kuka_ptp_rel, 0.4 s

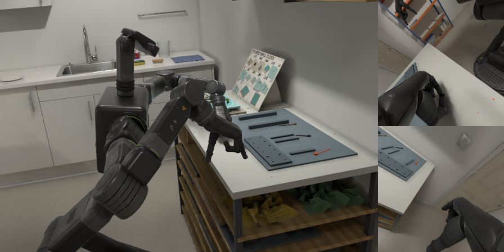R joints 129 91 -82 135 93 -92 44, 339 -338 186, 0 1 -100, 100 0 0, 65, tips 15 -9 124, 15 99 126, 7 44 74, -10 40 66, -21 39 60. L joints 96 68 -91 114 116 -61 -55, 405 212 15, 7 0 -100, 4 100 0, 2, tips 18 -34 106, 18 -57 108, 7 -44 68, -10 -42 60, -21 -40 55. Torso joints 208. Base. Camera 181 -1267 645, 5 93 -36, 99 -9 -7

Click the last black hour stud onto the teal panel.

R: GRIP(64.6)
L: PTP_REL {A1 -2.33, A2 6.11, A3 0.96, A4 7.51, A5 -9.26, A6 10.90, A7 -3.04}
L: GRIP(0.0)
